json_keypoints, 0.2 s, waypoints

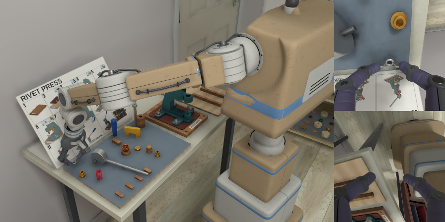R 248 -278 98, 3 23 -97, -99 17 1, 45, tips 0 -31 146, 0 30 146. L 445 559 39, 25 2 -97, -8 100 0, 29, tips 0 23 145, 0 -22 146. Base. Camera -436 931 853, 60 -57 -56, -69 -72 0
{"right": {"points": [243.9, -306.5, 215.1, 279.6, -283.8, 98.2, 215.9, -273.1, 98.7], "thumb": [0.0, -30.9, 145.8], "index": [0.0, 30.3, 146.4]}, "left": {"points": [415.8, 556.7, 155.8, 443.3, 583.3, 39.5, 447.4, 534.8, 39.5], "thumb": [0.0, 23.4, 145.4], "index": [0.0, -21.8, 146.0]}, "base": [0.0, 0.0, 0.000]}

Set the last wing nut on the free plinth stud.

{"right": {"points": [243.8, -306.6, 215.2, 279.6, -283.8, 98.3, 215.8, -273.1, 98.8], "thumb": [0.0, -30.3, 145.8], "index": [0.0, 29.8, 146.4]}, "left": {"points": [411.6, 536.7, 178.1, 444.8, 554.1, 62.8, 444.7, 519.9, 62.7], "thumb": [0.0, 8.2, 140.3], "index": [0.0, 2.0, 137.0]}, "base": [0.0, -0.1, 0.000]}
